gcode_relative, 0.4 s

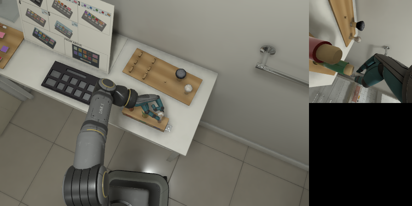R 434 -114 124, -58 -56 -59, 66 -75 5, 2, tips 8 28 103, 13 48 106, 5 38 53. Camera 229 -115 947, 29 3 -96, 9 -100 0

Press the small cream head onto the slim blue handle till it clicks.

G91 G1 X1.9 Y-0.1 Z5.2 A0.0 B0.0 C0.0 S0.0
M100 (thumb) -2.4 0.2 0.7
